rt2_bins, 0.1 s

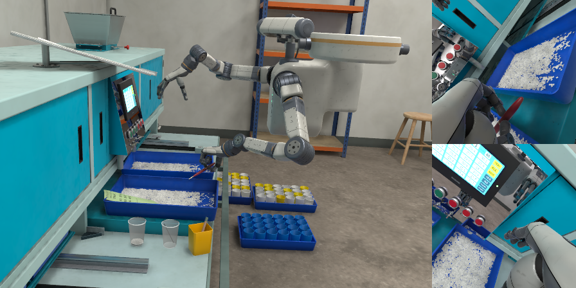R 525 -82 363, 0 0 -100, 100 0 0, 96, tips 15 -12 123, 21 106 124, 4 106 125, -13 107 122, -28 104 102. L 356 107 101, 37 -6 -93, -74 58 -34, 1, tips 18 -35 106, 19 -56 108, 7 -45 65, -10 -42 58, -21 -41 53. Camera 302 1685 665, 1 -96 -28, -100 -3 5

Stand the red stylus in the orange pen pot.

0 128 128 128 128 128 128 0 128 128 128 128 128 128 128 128 128 128 128 128 128 128 128 125 138 130 121 129 141 254 128 128 128 128 128 128 128 128 128 128 128 128 128 128 128
